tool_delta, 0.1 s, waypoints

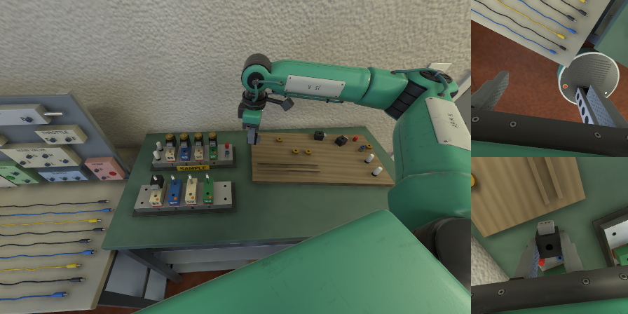R 56 409 450, 1 100 0, -22 0 -98, 29. L -533 271 77, 0 100 0, 94 0 34, 110. Base. Head -20 49. Camera 561, 0 75 66, 100 0 0

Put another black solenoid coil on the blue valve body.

R458539501500499537471 L500500500500500500500 B500501500 E502500
